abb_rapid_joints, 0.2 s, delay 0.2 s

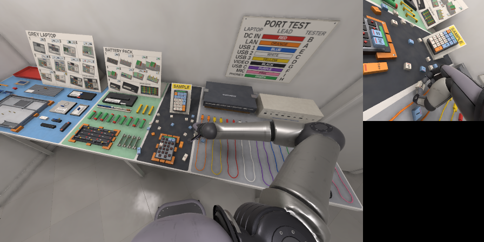R joints 99 60 56 123 -141 -52 80, 467 -141 24, -1 0 -100, 99 11 -1, 6, tips 15 25 90, 15 51 92, 5 37 59, -8 34 53. Torso joints 742. Base. Head -8 52. Camera 125 -13 608, 61 -8 -79, -14 -99 0
MoveAbsJ [99.4,59.6,56.0,123.0,-140.6,-52.0,79.6], vmax, fine, tool0;
g_MoveTo 6.5;
Set_thumb [14.6,24.6,90.4];
Set_index [14.9,50.9,91.9];
Set_middle [5.3,36.5,58.6];
Set_ring [-8.2,33.8,52.5];
Set_torso [742.3];
Set_base [0.0,0.0,0.0];
Set_head [-8.0,52.1];

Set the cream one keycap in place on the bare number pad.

MoveAbsJ [97.8,41.4,63.0,127.5,-137.0,-74.5,103.6], vmax, fine, tool0;
g_MoveTo 2.8;
Set_thumb [14.4,26.8,89.1];
Set_index [15.9,48.0,90.3];
Set_middle [5.3,36.5,57.3];
Set_ring [-8.2,33.8,50.8];
Set_torso [740.8];
Set_base [-0.1,0.0,0.0];
